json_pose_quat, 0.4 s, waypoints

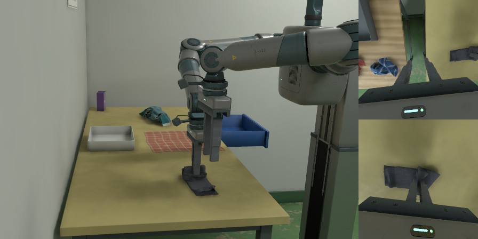R 525 133 168, 0 0 -100, 7 -100 0, 9. L 563 484 358, 0 0 -100, 10 -100 0, 44. Base. Camera 828 1478 708, -17 -96 -24, -99 16 4
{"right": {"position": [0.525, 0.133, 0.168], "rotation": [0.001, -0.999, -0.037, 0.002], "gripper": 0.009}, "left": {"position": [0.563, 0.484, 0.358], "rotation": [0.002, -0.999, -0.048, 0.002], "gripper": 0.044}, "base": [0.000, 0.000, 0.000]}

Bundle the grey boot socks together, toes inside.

{"right": {"position": [0.524, 0.136, 0.170], "rotation": [0.001, -0.999, -0.041, 0.002], "gripper": 0.049}}
